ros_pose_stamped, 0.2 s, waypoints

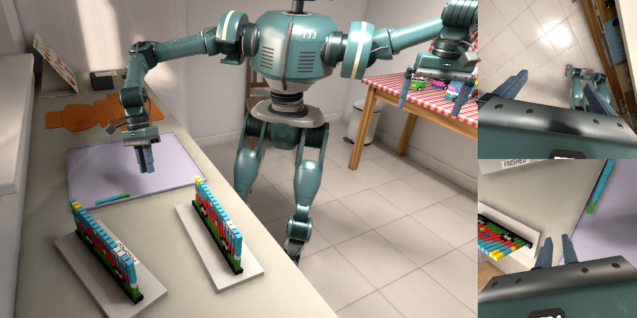R 506 -317 108, 28 28 -92, -19 -92 -34, 19. L 348 391 361, 0 0 -100, 0 -100 0, 110. Base. Camera 1187 164 628, -82 -24 -51, -31 95 4
right_pose: {position: {x: 0.5059, y: -0.3168, z: 0.1077}, orientation: {x: -0.972, y: 0.117, z: -0.124, w: 0.161}}
right_gripper: {position: 0.0193}
left_pose: {position: {x: 0.3482, y: 0.3911, z: 0.3613}, orientation: {x: -1.000, y: 0.000, z: 0.000, w: 0.000}}
left_gripper: {position: 0.1100}
base: {forward: 0.0000, left: 0.0000, turn_left: 0.000}

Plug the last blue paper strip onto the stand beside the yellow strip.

right_pose: {position: {x: 0.5329, y: -0.3559, z: 0.0953}, orientation: {x: -0.969, y: 0.213, z: -0.065, w: 0.105}}
left_pose: {position: {x: 0.3482, y: 0.3911, z: 0.3612}, orientation: {x: -1.000, y: 0.000, z: 0.000, w: 0.000}}
base: {forward: 0.0001, left: -0.0001, turn_left: 0.000}
